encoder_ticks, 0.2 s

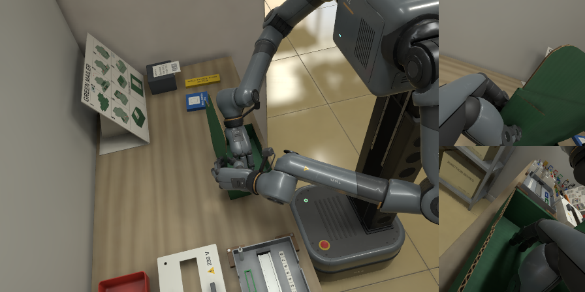R joints 26 36 -57 102 64 -52 -38, 439 -3 817, 1 3 -100, 2 100 3, 91, tips 17 -8 123, 28 100 125, 6 101 124, -13 40 66. L joints -2 41 -29 115 59 -22 48, 516 81 951, 6 -91 -42, -100 -6 0, 2, tips 16 -34 121, 24 -52 123, 6 -53 123, -14 -42 57. Torso joints 752. Base. Camera 553 726 1776, -3 -65 -76, -98 19 -12
2345,2463,1398,3210,2775,1454,1616,91,17,-8,123,28,100,125,6,101,124,-13,40,66,2024,2515,1719,3358,2719,1796,2591,2,16,-34,121,24,-52,123,6,-53,123,-14,-42,57,752,0,0,2048

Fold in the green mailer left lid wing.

2344,2464,1398,3212,2775,1455,1615,71,16,3,125,29,99,125,6,100,125,-13,40,67,2025,2506,1717,3358,2708,1791,2597,0,19,-61,110,23,-36,116,6,-37,113,-13,-42,56,751,0,0,2048
